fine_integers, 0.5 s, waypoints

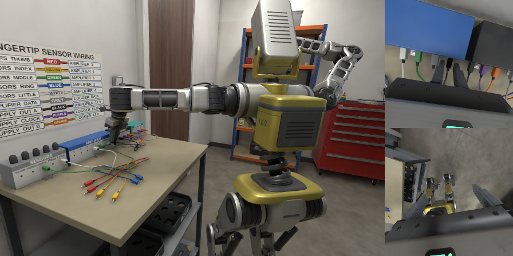R 290 -180 352, 0 0 -100, 0 -100 0, 110. L 387 623 61, 17 25 -95, 84 -55 0, 22. Base. Camera -596 425 388, 94 -20 -27, -20 -98 4
29044,-17984,35173,-31393,21,14,11000,38715,62256,6125,-26127,-14075,-4091,2184,0,0,0

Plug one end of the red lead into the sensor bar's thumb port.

29021,-18002,35174,-31390,22,3,11000,33446,61231,11159,-24145,-16617,-3915,2484,-7,-5,4
